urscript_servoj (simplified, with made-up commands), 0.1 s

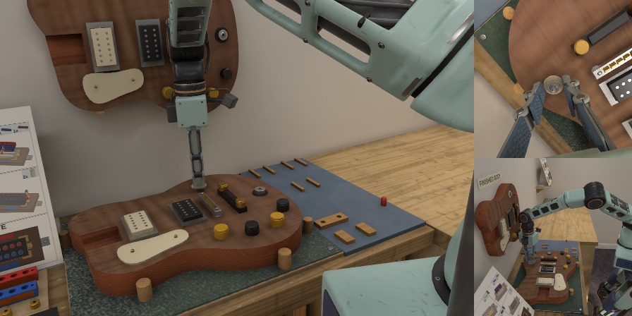R joints -52 56 -44 75 40 65 96, 565 279 79, 0 0 -100, -100 2 0, 32. Torso joints 391. Base. Camera -209 281 412, 93 -11 -36, -13 -99 -5
servoj([-0.9160, 0.9830, -0.7744, 1.3040, 0.6968, 1.1288, 1.6669])
rq_move(196)
set_torso([0.391])
set_base([0.000, 0.000, 0.0000])

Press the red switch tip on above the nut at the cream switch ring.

servoj([-0.9203, 0.9569, -0.7849, 1.2986, 0.6801, 1.1569, 1.6753])
rq_move(214)
set_base([0.000, 0.000, 0.0001])
